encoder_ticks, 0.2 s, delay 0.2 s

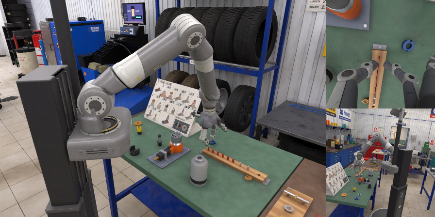R joints -4 52 30 103 -54 36 10, 556 263 86, 6 6 -100, 73 67 9, 14, tips 0 -20 176, 30 122 159, 0 18 178, -30 124 157. Torso joints 919. Base. Camera 229 -784 752, 8 91 -40, 100 -9 -2
2003,2643,2385,3225,1435,2454,2159,14,0,-20,176,30,122,159,0,18,178,-30,124,157,919,0,0,2048

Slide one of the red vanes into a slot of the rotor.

1985,2651,2359,3227,1434,2420,2221,14,0,-19,175,30,126,156,0,18,179,-30,125,157,919,0,0,2048
